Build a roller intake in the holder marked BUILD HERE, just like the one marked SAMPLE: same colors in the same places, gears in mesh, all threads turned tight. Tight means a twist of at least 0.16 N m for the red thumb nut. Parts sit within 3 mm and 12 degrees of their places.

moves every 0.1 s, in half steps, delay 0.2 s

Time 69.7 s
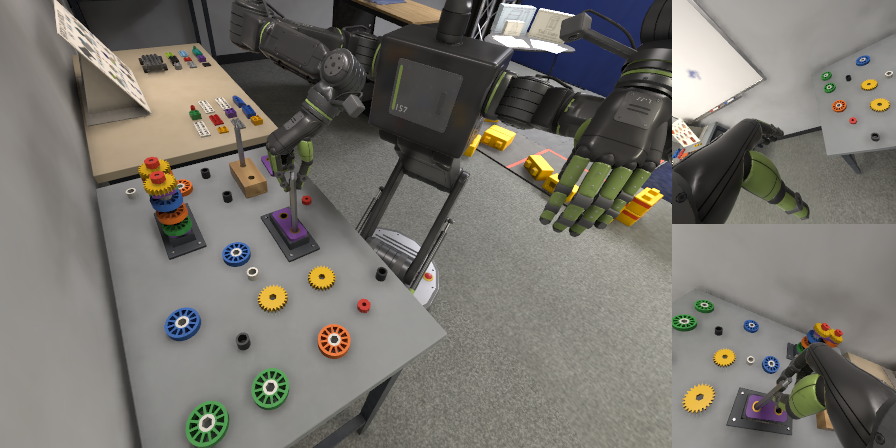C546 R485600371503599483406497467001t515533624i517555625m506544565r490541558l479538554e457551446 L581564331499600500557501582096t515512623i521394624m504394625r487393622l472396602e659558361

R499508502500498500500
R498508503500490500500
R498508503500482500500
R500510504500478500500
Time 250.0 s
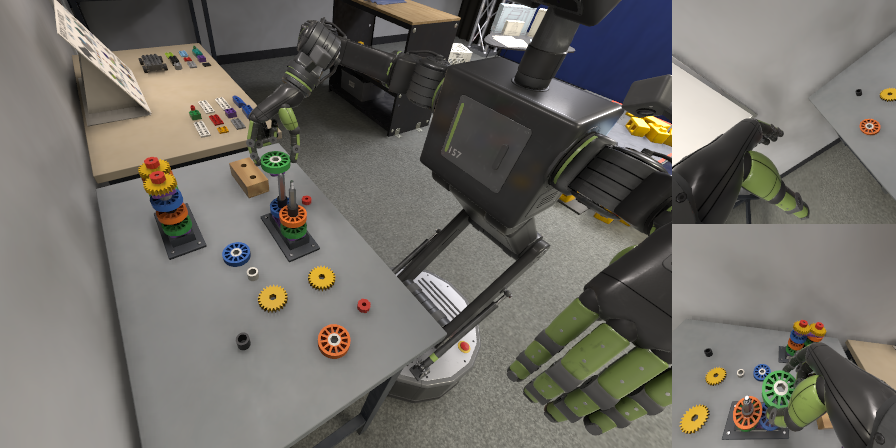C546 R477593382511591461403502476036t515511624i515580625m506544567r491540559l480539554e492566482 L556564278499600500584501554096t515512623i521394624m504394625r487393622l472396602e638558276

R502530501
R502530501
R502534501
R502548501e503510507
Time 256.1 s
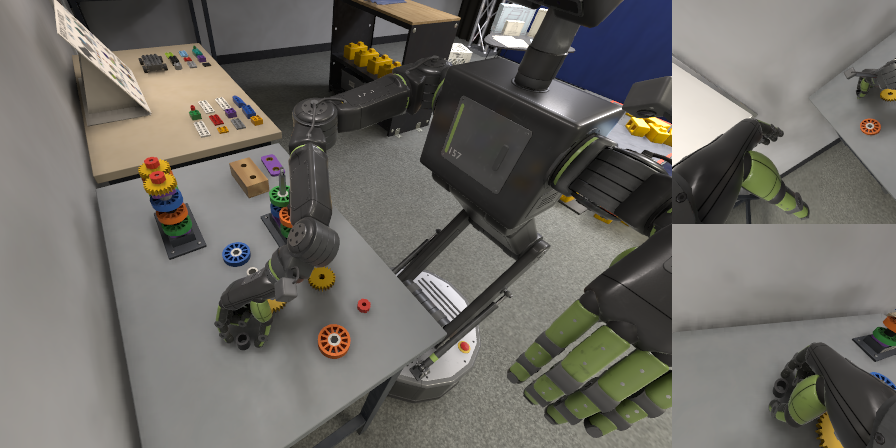C546 R470638309496591459401500511021t515521624i515571625m506544574r490541566l479539559e495583403 L556564278499600500584501554096t515512623i521394624m504394625r487393622l472396602e638558276

Rt500503500i500496500
Rt500504500i500495500
Rt500505500i500494500
Ri500495500
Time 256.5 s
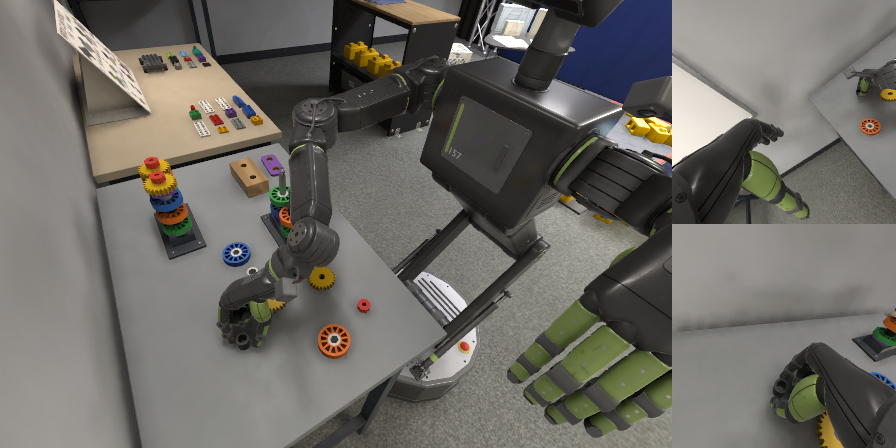C546 R470638309496591459401500511014t515525624i515566626m506543575r490540566l479539560e495583403 L556564278499600500584501554096t515512623i521394624m504394625r487393622l472396602e638558276

Rt500504500i501494500
Rt500503499i500496499m500500499l500500499
Rt500507498i501492497m500500497r500501498l500500497
Ri501493497r500500497l501500497
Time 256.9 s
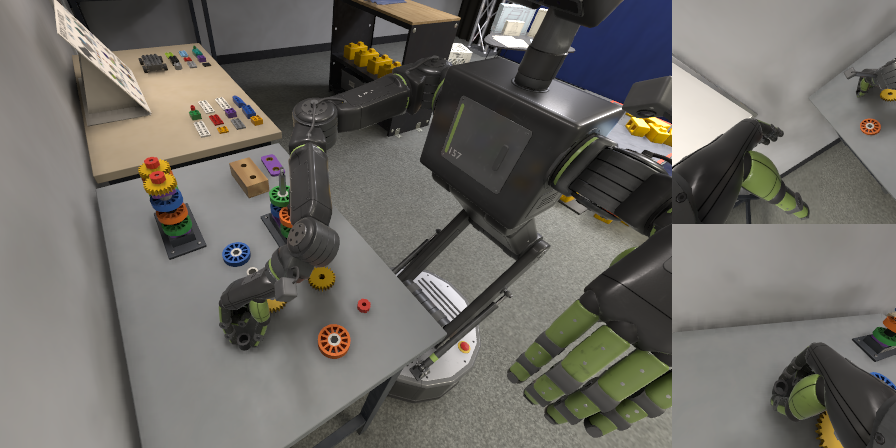C546 R470638309496591459401500511010t515528625i516562626m506543575r490540566l479539560e495583403 L556564278499600500584501554096t515512623i521394624m504394625r487393622l472396602e638558276

Rt500510498i501492498m500500497r500500497
Rt501510498m500500497r500500497l501501497
Rm500500497r500500497
hold
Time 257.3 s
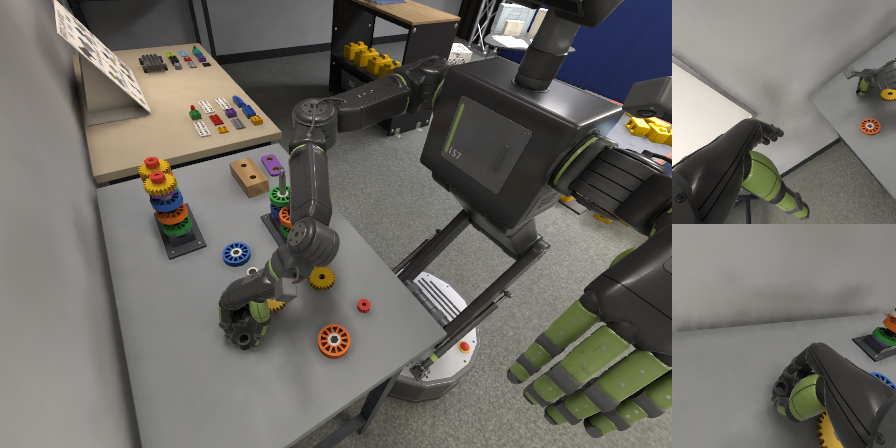C546 R470638309496591459401500511009t515528624i515561626m506544571r490540563l479539557e495583403 L556564278499600500584501554096t515512623i521394624m504394625r487393622l472396602e638558276

Rt501508498m500500498r500500498l501499499
Ri502491497
hold
Rl501499500
Rt501507498i501493498
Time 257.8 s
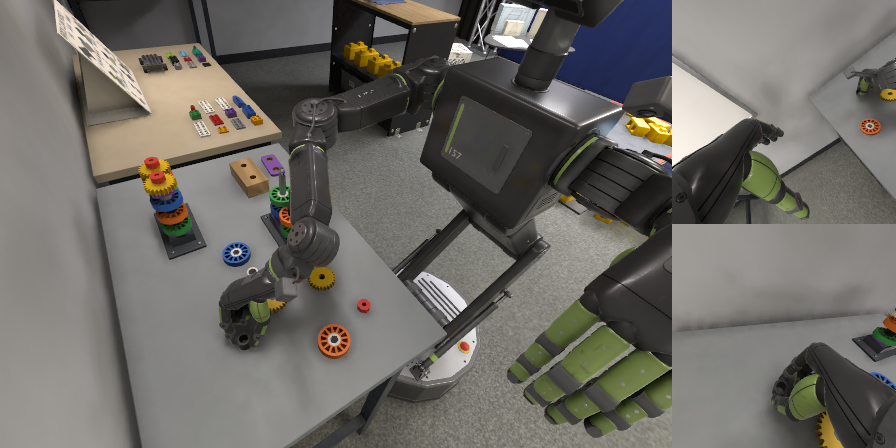C546 R470638309496591459401500511009t515529624i515561626m507544568r490540560l479539554e495583403 L556564278499600500584501554096t515512623i521394624m504394625r487393622l472396602e638558276

hold
hold
hold
hold
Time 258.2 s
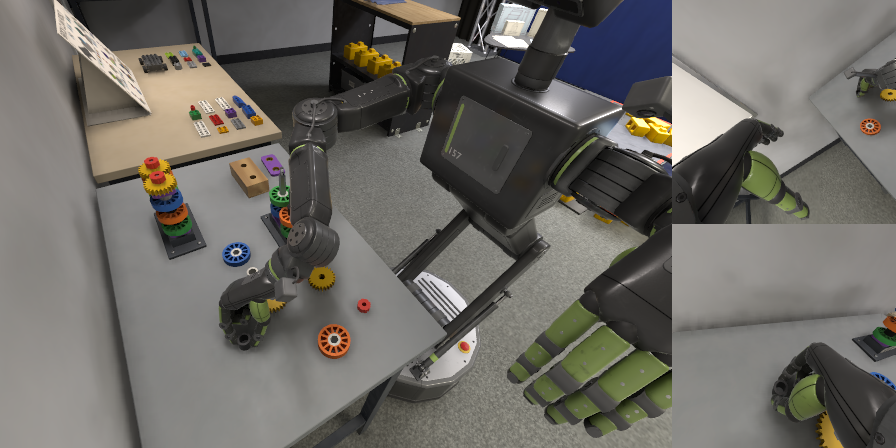C546 R470638309496591459401500511009t515528624i516561626m507544568r490540560l480539554e495583403 L556564278499600500584501554096t515512623i521394624m504394625r487393622l472396602e638558276

hold
R502480513
R505460526500504500500
R507442542500508500500
R511430554500510500500
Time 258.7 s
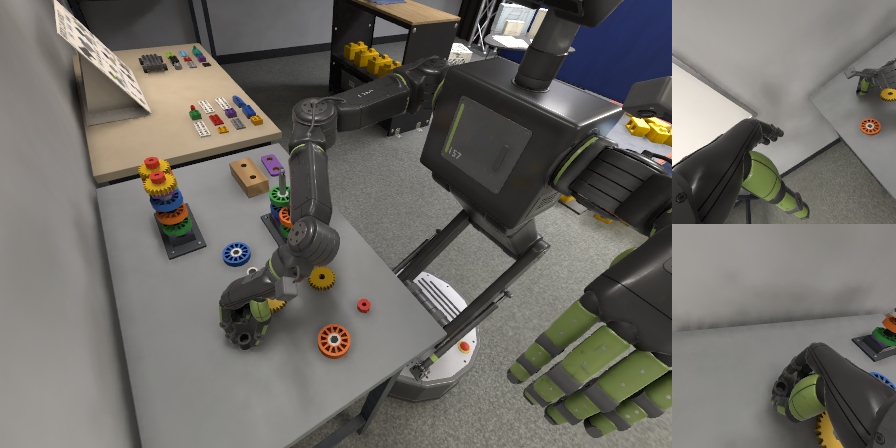C546 R470636310496591459401500511009t515528624i516561626m507544568r490540560l480538554e495582404 L556564278499600500584501554096t515512623i521394624m504394625r487393622l472396602e638558276

R513426562500512500500
R515424568500512500500
R515424570501514498500
R514424572501514498500
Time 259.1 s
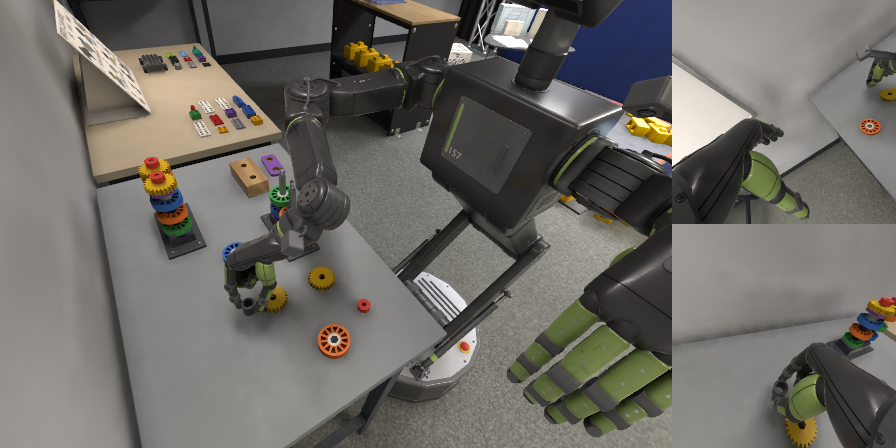C546 R472622320492591460402500519009t515528624i516561626m507544568r490540560l480538554e490575412 L556564278499600500584501554096t515512623i521394624m504394625r487393622l472396602e638558276

R514426572500514500500
R515428575500514500500
R516434578501512498500e494454548
R515438582501512498500e500430557
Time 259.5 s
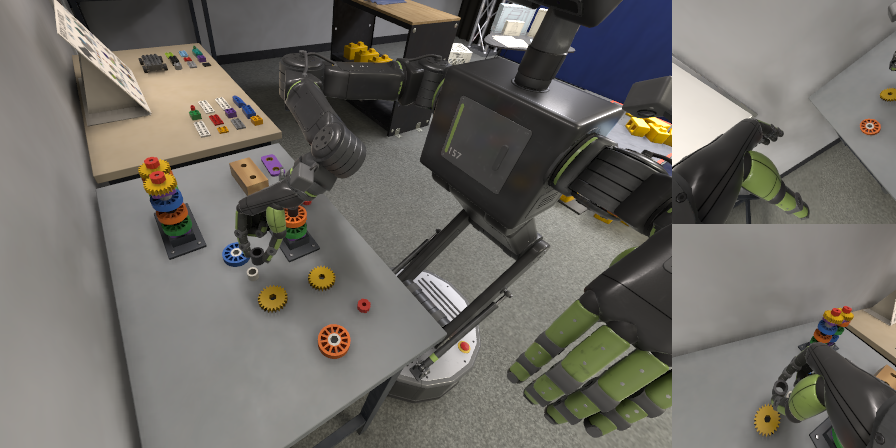C546 R475606335488591460404500529009t515528624i516561626m507544568r490540560l480538554e486566422 L556564278499600500584501554096t515512623i521394624m504394625r487393622l472396602e638558276

R517446588503514499500e508416564
R519454591503514499500e515416568
R520464597501514498500e522422575
R521476600501514498500e527430578
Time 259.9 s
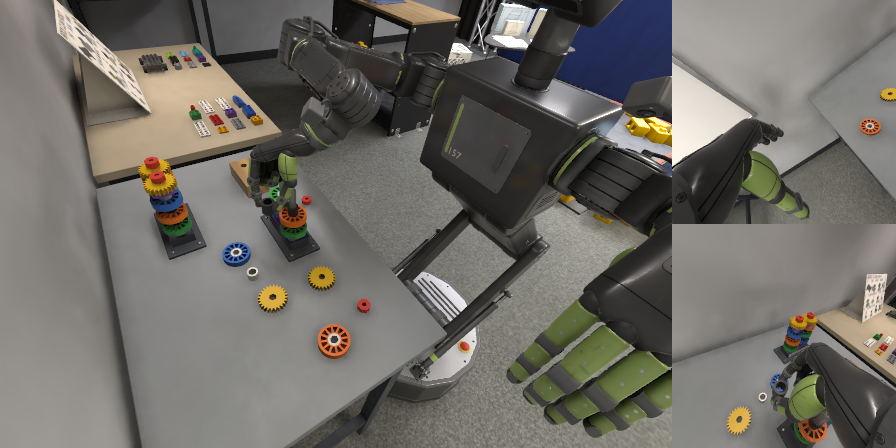C546 R478593353484591462407500538009t515528624i516561626m507544568r490540560l480538554e486553435 L556564278499600500584501554096t515512623i521394624m504394625r487393622l472396602e638558276

R520490597501514498500e525454574
R517500590501512498500e517480572
R514508572501510498500e514490553
R510508553501508498500e515486537
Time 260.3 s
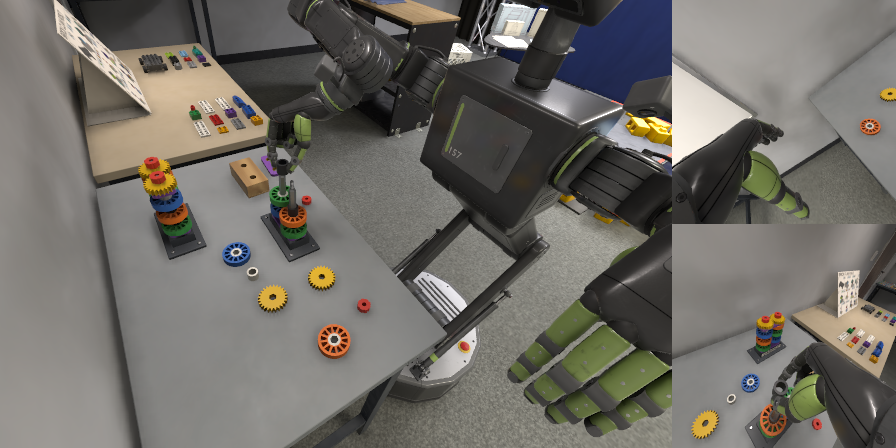C546 R482588374480591464412500547009t515528624i516561626m507544568r490540560l480538554e491539452 L556564278499600500584501554096t515512623i521394624m504394625r487393622l472396602e638558276

R506506532e510492522
R503502518502502501500e504498512
R502502508
hold
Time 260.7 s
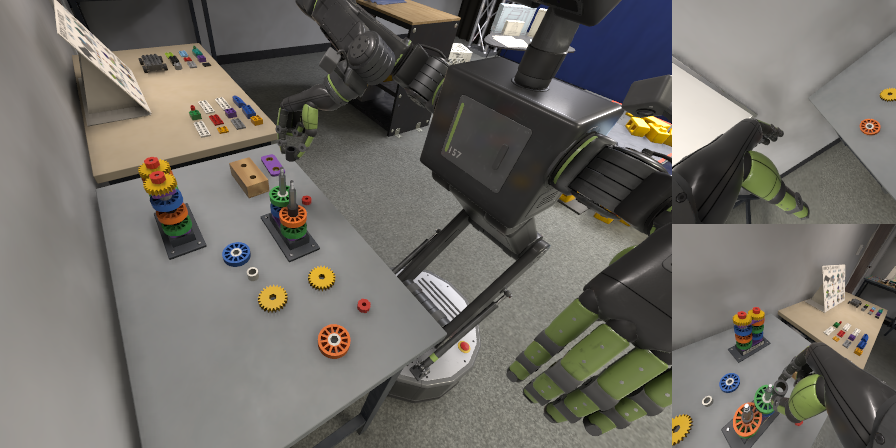C546 R484589386479591465415500552009t515528624i516561626m507544568r490540560l480538554e494537461 L556564278499600500584501554096t515512623i521394624m504394625r487393622l472396602e638558276

R501498503
hold
hold
hold
R486502492
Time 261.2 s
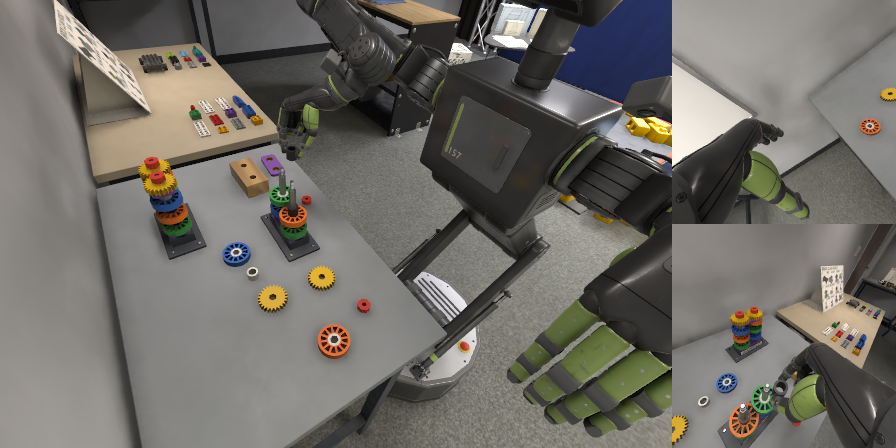C546 R484590387478591466415499552009t515528624i516561626m507544568r490540560l480538554e494537462 L556564278499600500584501554096t515512623i521394624m504394625r487393622l472396602e638558276

R471508482500498500500
R474518484
R485524491
R495528497
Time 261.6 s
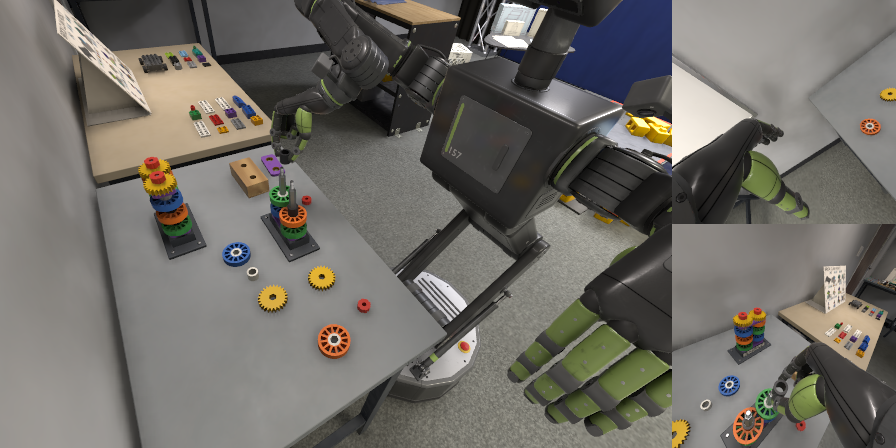C546 R480591384479592466414499552009t515528624i516561626m507544568r490540560l480538554e493538460 L556564278499600500584501554096t515512623i521394624m504394625r487393622l472396602e638558276

R499526502
R501528503498498499500
R501530503
R500540504
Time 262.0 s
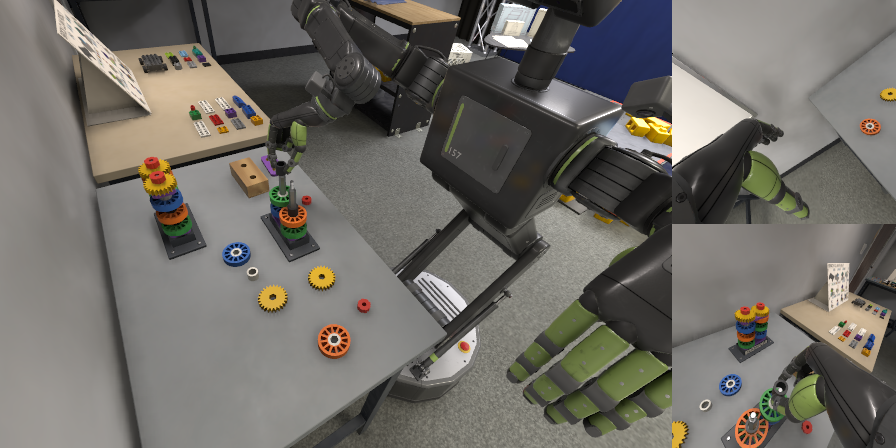C546 R479597383479592466414499551009t515528624i516561626m507544568r490540560l480538554e491541459 L556564278499600500584501554096t515512623i521394624m504394625r487393622l472396602e638558276

R501546503
R501546503e492518486
R501538503e495512490
R501520503
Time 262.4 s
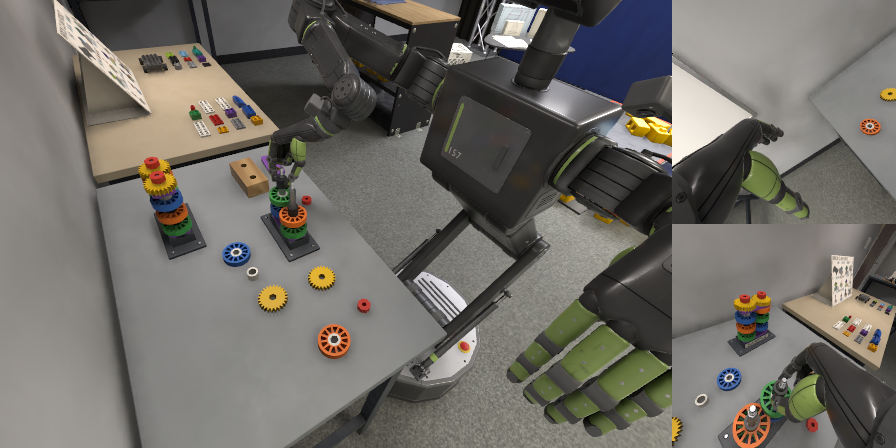C546 R478607383480592465414500551009t515528624i516561626m507544568r490540560l480538554e489545458 L555564278499600500584501554096t515512623i521394624m504394625r487393622l472396602e638558276

hold
hold
hold
Rt501505499i501495499
Rt500502500i500498500
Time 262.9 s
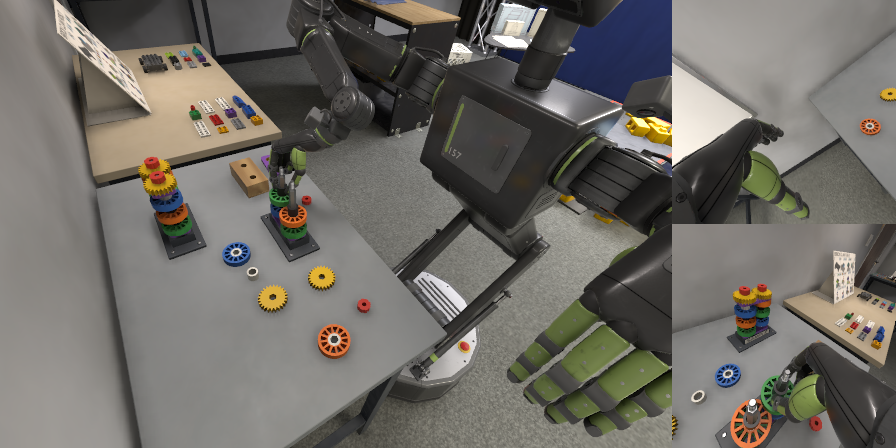C546 R478611383479591465414500551009t515528624i516561626m507544568r490540560l480538554e488547456 L556564278499600500584501554096t515512623i521394624m504394625r487393622l472396602e638558276

Rt500499500i500501500
Rt500497500i500503500
Rt500495500i500505500
Rt500483500i499519499m500500502r500500502l500500502
Rt500475500i499527499m500499503
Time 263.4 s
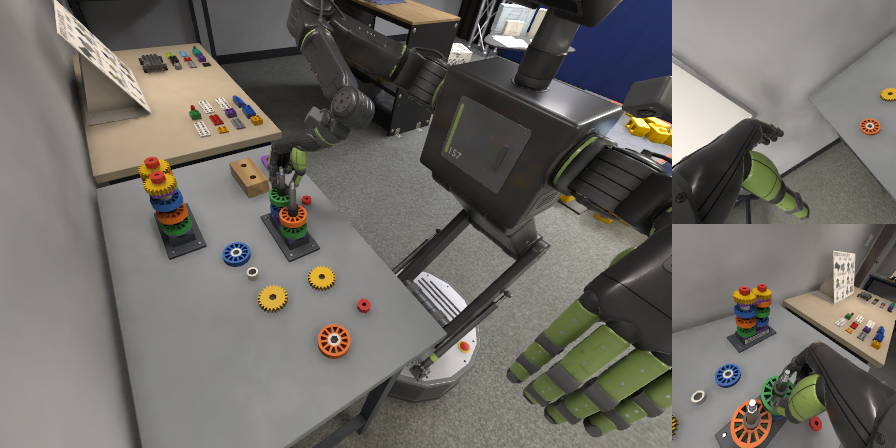C546 R478611383480591465414500551012t515526624i516563626m507544568r490540560l480538554e488547456 L556564278499600500584501554096t515512623i521394624m504394625r487393622l472396602e638558276

Rt500481500m500500505l499501504
Rr500500502l500500503
Ri500503500m500500503r500500502l500500503
Rr500500502
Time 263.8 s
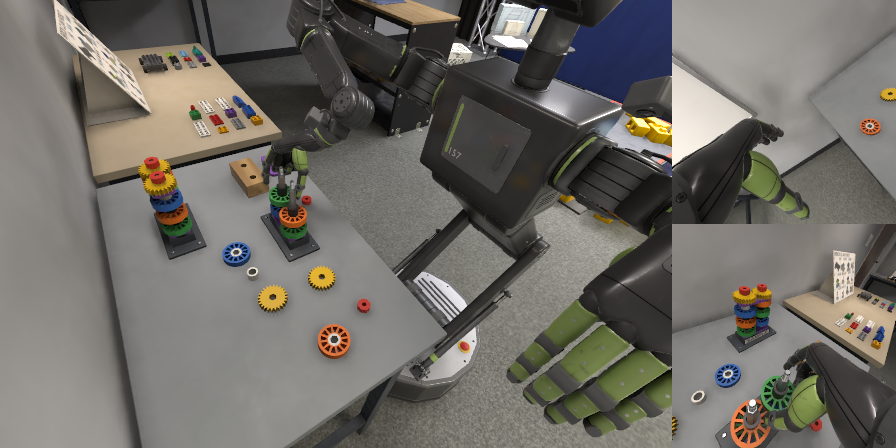C546 R478611383480591465414500551048t515504625i515589625m507543572r490540562l479539557e488547456 L556564278499600500584501554096t515512623i521394624m504394625r487393622l472396602e638558276

Rr500500502
R501494503
R501476503r500500502
R501452503
R501428503
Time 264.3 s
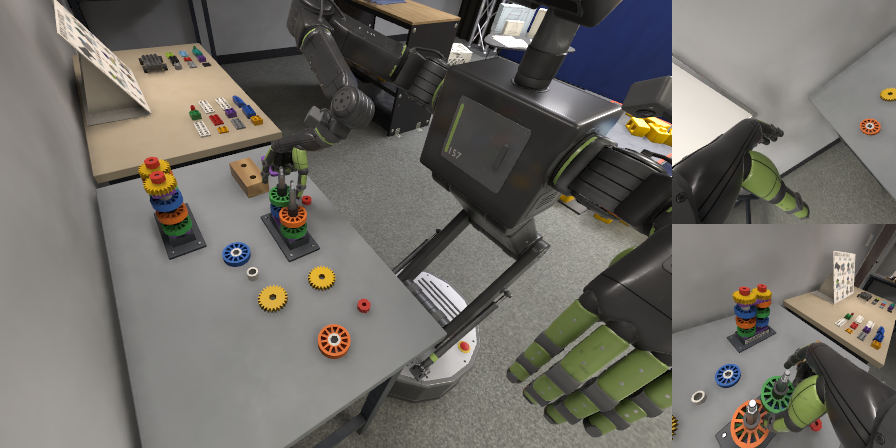C546 R478610383480592465414500551049t515502624i515591625m507543574r491540565l479539559e488547457 L555564278499600500584501554096t515512623i521394624m504394625r487393622l472396602e638558276

R501414503500502500500
R496426495500508500500
R489450484502516501500
R476480466502524501500
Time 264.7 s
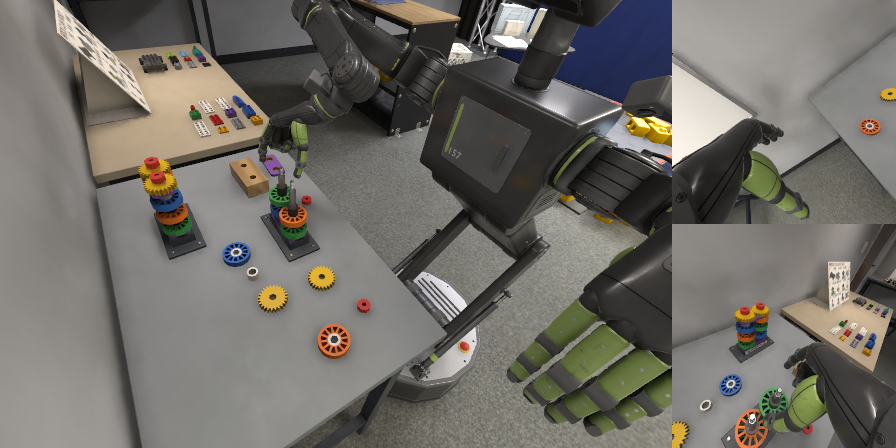C546 R478594383479591465415500552049t515502624i515591625m507543574r491540566l479539559e491541460 L556564278499600500584501554096t515512623i521394624m504394625r487393622l472396602e638558276

R464506455500528500500e497490425
R458528446498532499500e501492411
R456542442499536502500e504496402
R458552446499536502500e501516400
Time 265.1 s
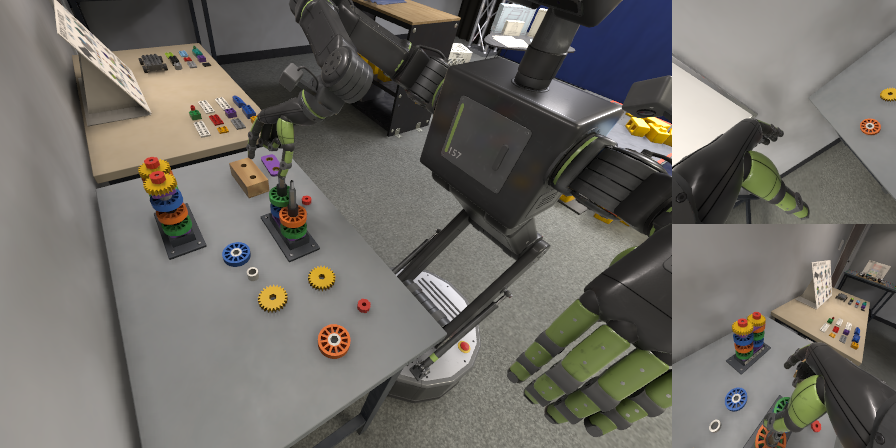C546 R472592375473592471426500567049t515502624i515591625m507543574r491540566l479539559e492537448 L556564278499600500584501554096t515512623i521394624m504394625r487393622l472396602e638558276

R463560454500536500500
R469570462500538500500
R476576471499538502500
R485578479497536501500
